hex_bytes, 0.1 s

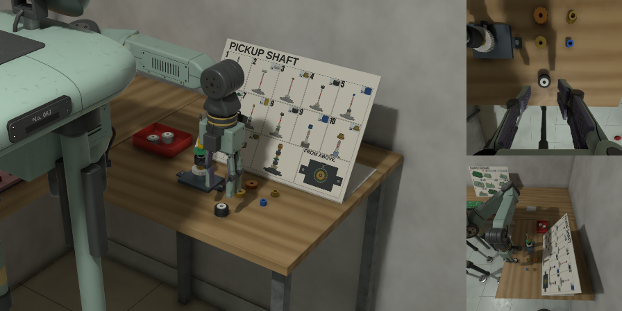R -14 872 1455, 0 100 0, 83 0 -55, 48. Base. Camera 953, 1 48 88, 100 -1 0

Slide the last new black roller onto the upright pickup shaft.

800800875800800800988800800800
